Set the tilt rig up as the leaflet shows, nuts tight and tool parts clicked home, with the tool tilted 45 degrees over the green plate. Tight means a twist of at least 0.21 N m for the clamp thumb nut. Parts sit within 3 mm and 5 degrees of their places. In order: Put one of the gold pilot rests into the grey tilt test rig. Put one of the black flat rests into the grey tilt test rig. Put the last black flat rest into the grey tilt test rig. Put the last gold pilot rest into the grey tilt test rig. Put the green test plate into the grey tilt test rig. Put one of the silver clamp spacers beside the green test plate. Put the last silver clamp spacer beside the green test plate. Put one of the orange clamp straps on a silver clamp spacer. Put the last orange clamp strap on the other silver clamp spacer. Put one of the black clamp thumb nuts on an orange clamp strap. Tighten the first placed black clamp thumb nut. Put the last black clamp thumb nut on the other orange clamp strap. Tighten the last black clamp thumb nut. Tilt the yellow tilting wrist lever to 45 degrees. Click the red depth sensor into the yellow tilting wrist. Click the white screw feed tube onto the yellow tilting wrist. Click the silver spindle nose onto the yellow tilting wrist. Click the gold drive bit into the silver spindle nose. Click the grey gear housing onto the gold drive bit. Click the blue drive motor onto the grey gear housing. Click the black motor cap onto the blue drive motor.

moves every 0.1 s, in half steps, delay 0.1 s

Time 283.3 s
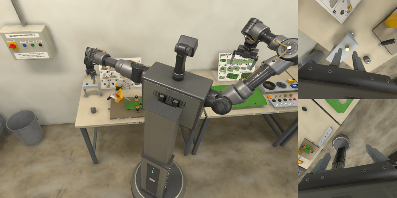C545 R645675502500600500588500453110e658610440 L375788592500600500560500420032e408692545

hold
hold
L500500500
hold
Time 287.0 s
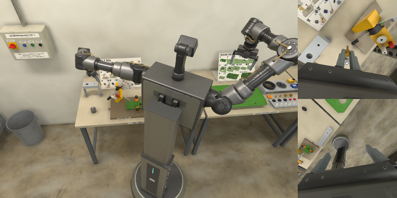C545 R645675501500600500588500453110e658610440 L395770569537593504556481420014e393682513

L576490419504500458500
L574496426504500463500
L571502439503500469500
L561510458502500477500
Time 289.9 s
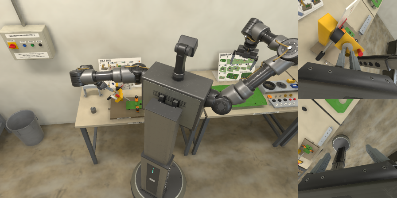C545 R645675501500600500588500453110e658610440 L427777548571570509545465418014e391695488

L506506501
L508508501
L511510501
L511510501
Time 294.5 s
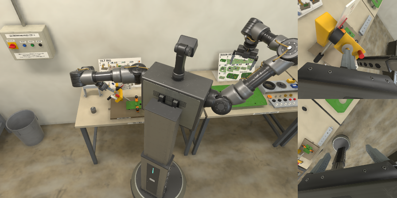C545 R645675501500600500588500453110e658610440 L429780549571570509545464418000e391696489

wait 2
L499498498
L485486497497502505500e500492497
L457474494490502516500e498466510
L430474487480500526540e495450525
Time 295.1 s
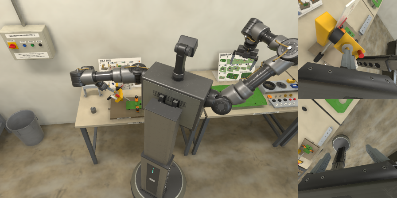C545 R645675502500600500588500453110e658610440 L427778549569572507546464419000e391694490

L408496480472500538540
L399522477467500548540
R500500503 L403544479463500553540
L411560480464498558536
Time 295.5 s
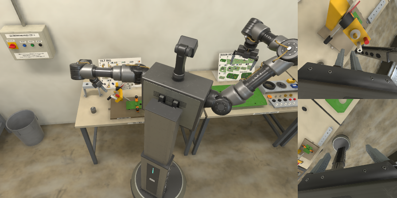C545 R645675501500600500588500453110e658611439 L411777545550586494555463425026e390686497

L424566482469498559500
R502500499 L426570483470498561500
L431572482471498563500
R500500497 L432574483474498563500
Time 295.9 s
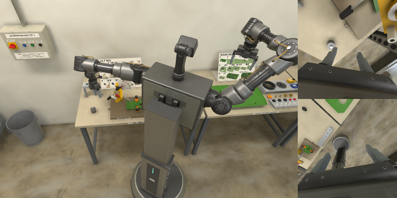C545 R645675501500600500588500453110e658611440 L392793540508595470571474435062e395686519

L439576488479498559500
L446578490483500555500
L462570492489500540500e563560596
L476558493492500528500e549560560
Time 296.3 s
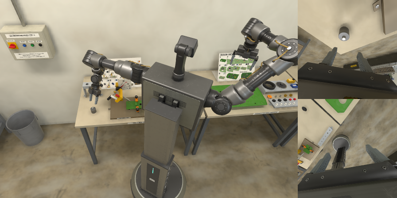C545 R645675501500600500588500453110e658611439 L381806538476587458578492439062e403692538

L487544490497500515500
L497530497499500506500
L500512500
hold
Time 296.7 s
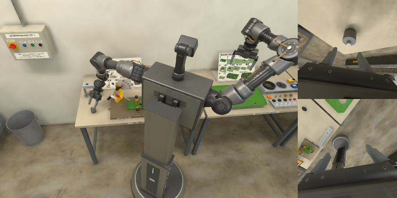C545 R645675501500600500588500453110e658611440 L378816537465582454579500439062e411702547

L500500500
hold
hold
hold
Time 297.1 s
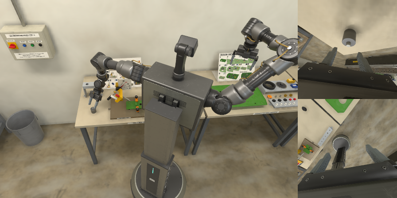C545 R645675502500600500588500453110e658610440 L378816537465582454579500439062e411702547

L500508500
L500518500
L500530500
L500540500500502500500
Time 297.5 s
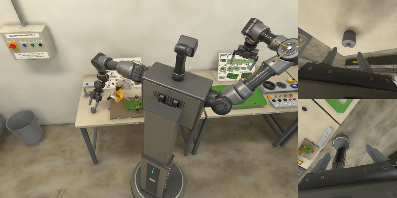C545 R645675501500600500588500453110e658610440 L378819537465582454579500439062e412704548

L498544501
L498544501
L500534500501500502500
L501522502
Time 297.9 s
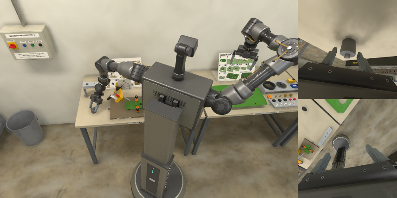C545 R645675501500600500588500453110e658611440 L378829537464582455579500438062e417714551

L501510502
L500504500
hold
L500500500500500500474
L500500500
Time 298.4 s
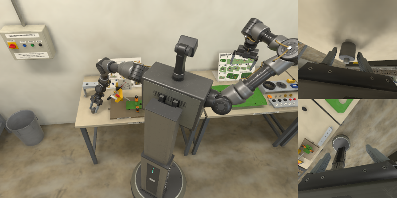C545 R645675501500600500588500453110e658610440 L378830537464582455579500438062e418715551

hold
hold
hold
hold
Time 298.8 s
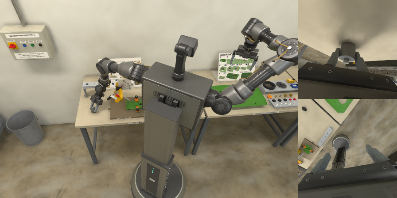C545 R645675501500600500588500453110e658610440 L378830537464582455579500438045e418715551

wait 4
L502484499
L504466499500500497500
L513444503500496490500
L525430505498494481500
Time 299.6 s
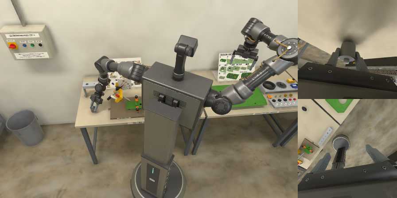C545 R645675502500600500588500453110e658610440 L379824538467583455579498439045e414708549

L540416508498492473500
L553408508497490468500
L560406510497486461500
L564408512497486458500
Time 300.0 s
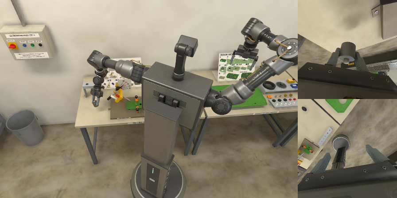C545 R645675501500600500588500453110e658610440 L389806540489587452581480444045e405693541

L568408514499486457500
L571410514499486457500
L574410514499486457500
L576412518500486459500
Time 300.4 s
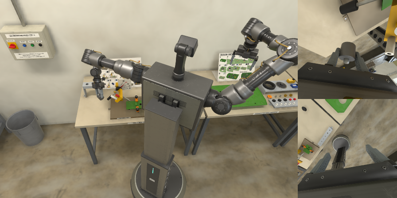C545 R645675501500600500588500453110e658610440 L403787543520586453576456452045e399685531

L576422518499488464500e492472484
L575434516500490469500e498468491
L567462512499494477500e500478500
L557488510500496484500e504492505
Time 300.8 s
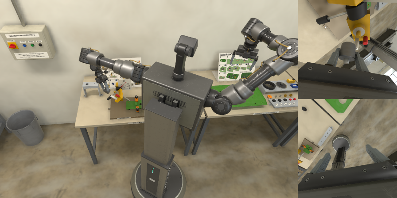C545 R645675501500600500588500453110e658610440 L418774546540580455568441456045e398680528

L539504507
L521508503500498497500
L510508502
hold
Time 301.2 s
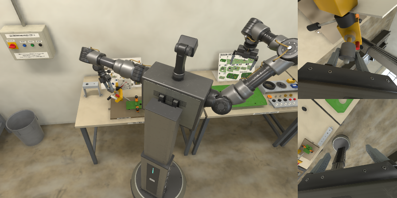C545 R645675502500600500588500453110e658610440 L424775547543578456567439457045e398680529

hold
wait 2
L503500500
L506504501
L507506499
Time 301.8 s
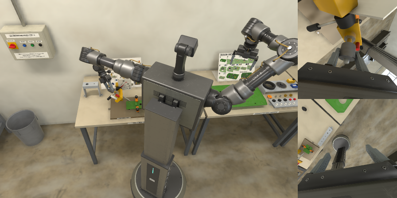C545 R645675501500600500588500453110e658610440 L424775547543578456567439457045e399680530

L508506501
L508506501
L508506501
L507506499
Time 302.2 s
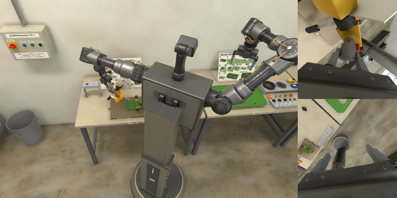C545 R645675501500600500588500453110e658610440 L426777547543578456567439457045e399681530

L507506499
L507506499
L508506501
L508506501
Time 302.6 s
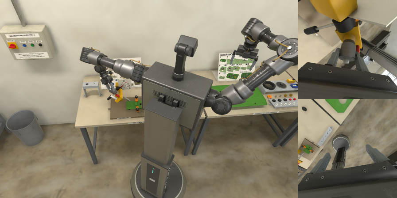C545 R645675501500600500588500453110e658610440 L427779547543578456567439457045e399681531

L507506502
L506506501
L506504501
L506504501
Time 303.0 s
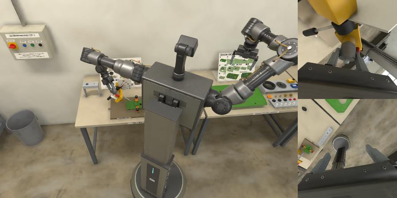C545 R645675501500600500588500453110e658610440 L429780547543578456567439457045e399682532

L506504501
L507504499
L508506501
hold
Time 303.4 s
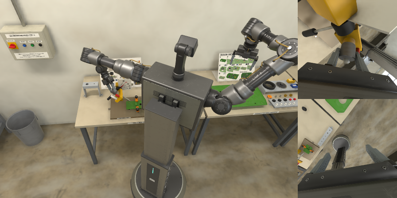C545 R645675501500600500588500453110e658610440 L429780547544578456567439457045e399682532

L508508501
hold
L501500502
L500500500
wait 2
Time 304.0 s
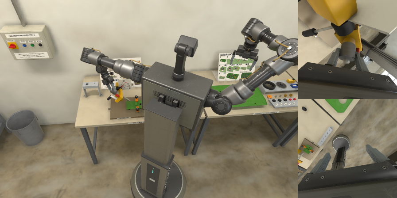C545 R645675501500600500588500453110e658610440 L429780547543578455567439457045e400682532

hold
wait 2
L503502500
L504502499
L504504499
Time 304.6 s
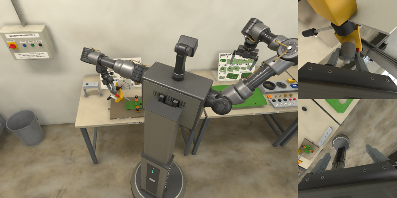C545 R645675501500600500588500453110e658610440 L429780547543578455567439457045e400682532

L507504499
L507506499
L508508501
L510508500
L510510500
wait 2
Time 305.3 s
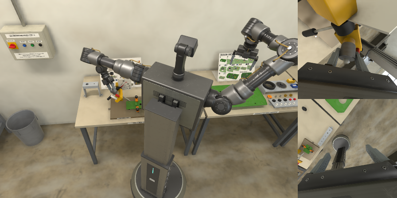C545 R645675501500600500588500453110e658610440 L429780547544578456567439457045e400682532

L510508500
L507506499
L504504499
L504502499
L502500499
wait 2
L502500499500500500514
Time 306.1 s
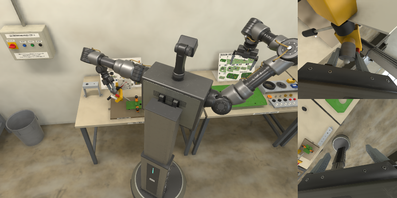C545 R645675501500600500588500453110e658610439 L429780547543578456567439457045e400682532

L502500499500500500510
hold
hold
L497498500
R500500500 L487488497
